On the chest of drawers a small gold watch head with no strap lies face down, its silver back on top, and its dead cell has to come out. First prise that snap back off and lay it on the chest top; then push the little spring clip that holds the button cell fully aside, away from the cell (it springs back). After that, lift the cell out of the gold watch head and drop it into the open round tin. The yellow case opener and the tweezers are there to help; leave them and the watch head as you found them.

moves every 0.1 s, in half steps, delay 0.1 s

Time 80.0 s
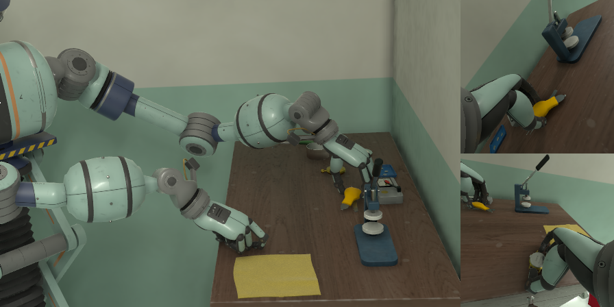C522 R499676566520591537589499454027t520519606i518576606m506545564r490544556e387626538 L562668612509599514412501547033t515478624i521429626m504430625r488436622e472647664

L500508500
L500508500
L501508502
L501508502
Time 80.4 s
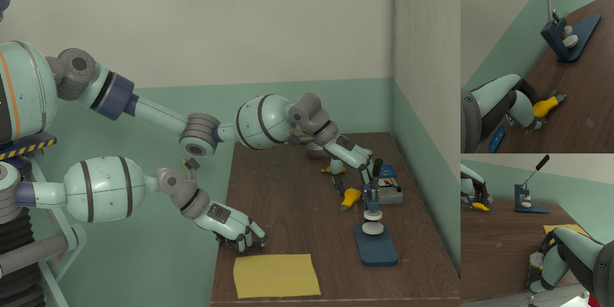C522 R499676566520591537589499454027t520519606i518576606m506545564r490544556e387626538 L562669612509599514412501547033t515478624i521429626m504430625r488436622e472647664

L502508501
L502508501
hold
L500502500
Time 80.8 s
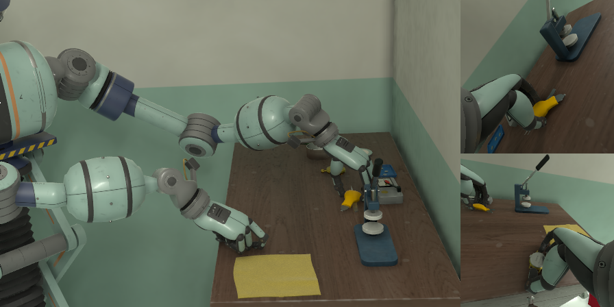C522 R499676566520591537589499454027t520519606i518576606m506545564r490544556e387626538 L562670612509599514412501547033t515478624i521429626m504430625r488436622e472647664

hold
hold
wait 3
Lt501489498i500509498m500503499
Lt500496500i500503500m500501500
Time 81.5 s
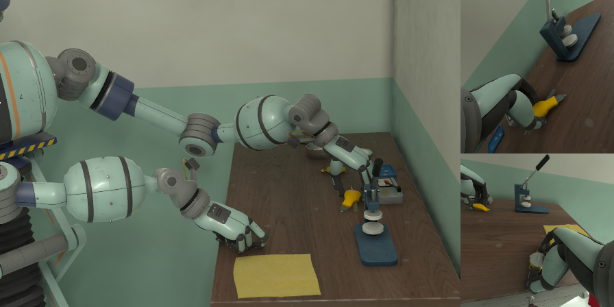C522 R499676566520591537589499454027t520519606i518576606m506545564r490544556e387626538 L562670612509599514412501547033t515478624i521429626m504430625r488436622e472647664

Lt500501500i500499500m500499500
Lr500499500
L502506501i500499500m500499500r500498500
Lt500501500i500499500m500499500r500498500
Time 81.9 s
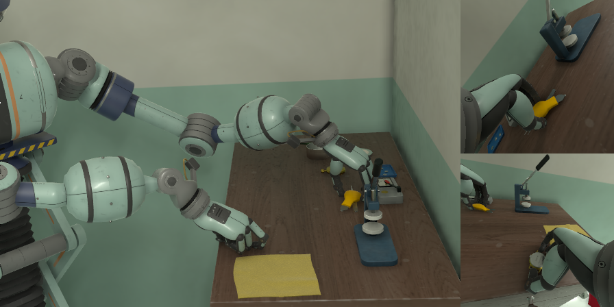C522 R499676566520591537589499454027t520519606i518576606m506545564r490544556e387626538 L562670612509599514412501547037t515480625i521427626m504429626r488436622e472647664

L501504502t500502500i500497500m500497500r500497500
hold
Lr500496500
Lt501500500i500501500r500494500
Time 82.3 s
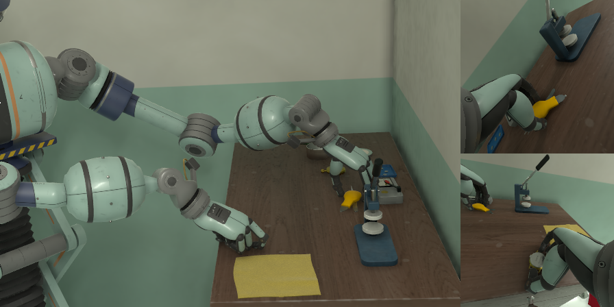C522 R499676566520591537589499454027t520519606i518576606m506545564r490544556e387626538 L562670612509599514412501547040t515481625i521425626m504427626r488433622e472648664

Lt500499500r500494500
Lt500499500
hold
hold
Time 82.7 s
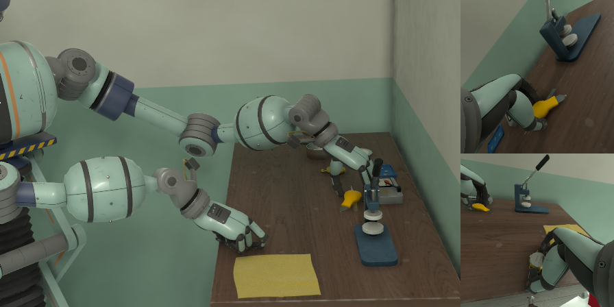C522 R499676566520591537589499454027t520519606i518576606m506545564r490544556e387626538 L562670612509599514412501547040t515480625i521426626m504426626r488426622e472647664

hold
L502506501
L502508501
L500508500
L500508500
L501508502
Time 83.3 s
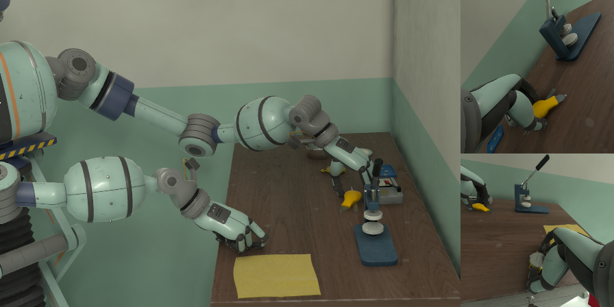C522 R499676566520591537589499454027t520519606i518576606m506545564r490544556e387626538 L562670612509599514412501547040t515480625i521426626m504426626r488426622e472648664

L501510502i500500499
L501502502
hold
hold
